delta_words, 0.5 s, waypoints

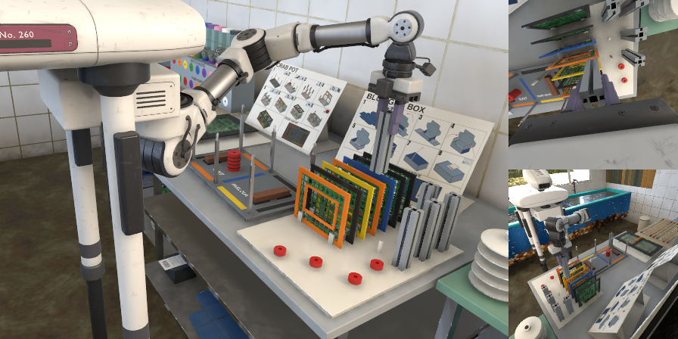R 330 306 976, 1 100 0, 55 0 -83, 30. Base. Camera 1405, 3 41 91, 100 -6 0

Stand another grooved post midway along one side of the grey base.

R left 171 up 10 away 95 cw 1 close 30 B500500500
